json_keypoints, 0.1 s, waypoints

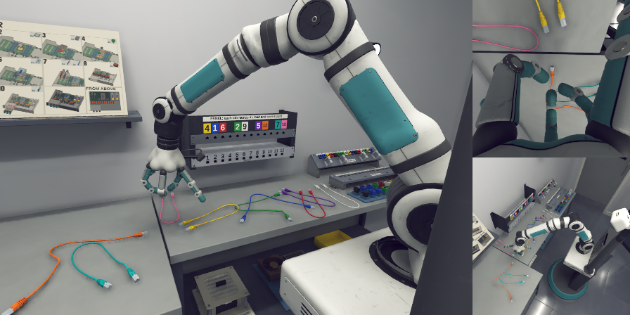R 569 353 1000, 15 8 -99, -55 83 -1, 22, tips 0 -19 133, 113 -36 129, 11 15 132, -11 16 133, -111 -36 131. Base. Camera -142 447 1308, 87 -40 -27, -41 -91 2
{"arm": {"points": [551.0, 343.0, 1118.2, 580.4, 335.4, 1000.2, 557.2, 370.3, 999.6], "thumb": [0.0, -18.8, 132.9], "index": [112.9, -36.4, 129.2], "middle": [11.0, 15.4, 132.4], "ring": [-11.2, 15.6, 132.6], "little": [-110.8, -35.8, 131.1]}, "base": [0.0, 0.0, 0.000]}

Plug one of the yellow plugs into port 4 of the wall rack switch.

{"arm": {"points": [561.2, 305.3, 1116.9, 593.0, 318.5, 1000.0, 555.4, 338.4, 999.8], "thumb": [0.0, -18.8, 132.0], "index": [113.0, -36.4, 129.5], "middle": [11.1, 15.4, 132.3], "ring": [-10.9, 15.2, 132.0], "little": [-113.8, -36.7, 128.0]}, "base": [0.0, -0.1, 0.000]}
